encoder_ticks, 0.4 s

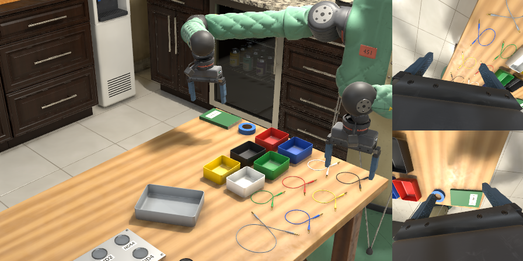R joints 42 78 -33 121 92 -100 33, 593 -474 140, -2 11 -99, 11 -99 -11, 110. L joints 90 35 -82 93 90 -98 58, 840 123 179, 0 0 -100, 0 -100 0, 110. Torso joints 572. Camera 2110 447 989, -74 -47 -48, -54 84 -1
2523,2933,1676,3428,3097,913,2426,110,3070,2447,1116,3102,3071,936,2703,110,572

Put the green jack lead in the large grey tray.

2611,2868,1609,3420,3071,866,2416,110,3070,2447,1116,3103,3071,936,2704,110,573
